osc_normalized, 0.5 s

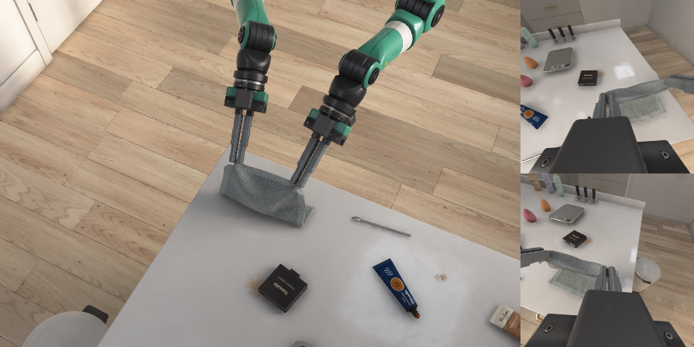R 405 -58 890, 81 11 -58, 14 -99 1, 4. L 413 78 890, 78 -21 -58, -26 -96 0, 4. Base. Camera 1017 253 1872, -50 -22 -84, -35 93 -3

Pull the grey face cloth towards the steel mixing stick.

[0.018, -0.001, -0.092, -0.012, 0.058, -0.002, 0.87, 0.017, -0.002, -0.092, 0.011, 0.064, 0.000, 0.87, 0.000, 0.000, 0.000]
